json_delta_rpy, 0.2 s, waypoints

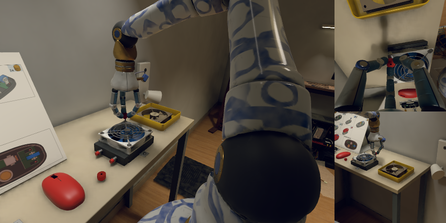R 420 -289 85, -1 -1 -100, -64 77 0, 14, tips 0 -14 146, 14 7 145, -12 7 145. Base. Camera 132 204 342, 25 -89 -38, -94 -31 11

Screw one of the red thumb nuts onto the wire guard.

{"arm": {"position": {"x": 0.0, "y": 0.0, "z": 3.8}, "grip": 0.00, "thumb": {"thumb_x": 0.0, "thumb_y": 8.2, "thumb_z": -3.7}, "index": {"index_x": -12.2, "index_y": -6.1, "index_z": -6.2}, "middle": {"middle_x": 11.3, "middle_y": -5.0, "middle_z": -5.7}}, "base": {"forward": 0.2, "left": -0.2, "turn_left": 0.0}}
